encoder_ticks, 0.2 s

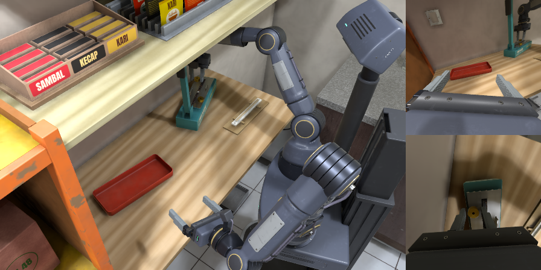R joints 13 35 -1 58 -19 82 79, 554 -400 91, 0 0 -100, -100 1 0, 36. L joints 42 -3 -14 133 76 76 19, 365 294 153, 81 -58 -13, -59 -76 -27, 110. Torso joints 434. Base. Camera 176 830 998, 20 -69 -70, -96 -28 0
2195,2452,2034,2709,1834,2982,2945,36,2521,2010,1886,3557,2916,2910,2270,110,434,0,0,2048

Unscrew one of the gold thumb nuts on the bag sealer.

2161,2452,1969,2710,1875,2975,3243,21,2521,2010,1886,3557,2916,2910,2270,110,434,0,0,2048
